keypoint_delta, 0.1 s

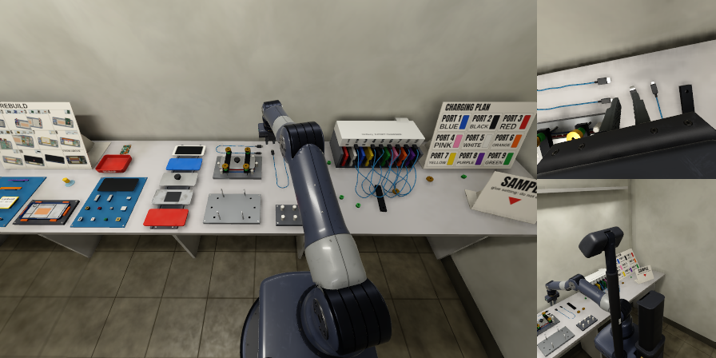R 9 680 758, -3 96 29, 99 0 10, 23. Base. Head 0 52. Camera 1541, 0 79 61, 100 0 0

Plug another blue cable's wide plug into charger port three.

R500514506501500501501500501 E499499
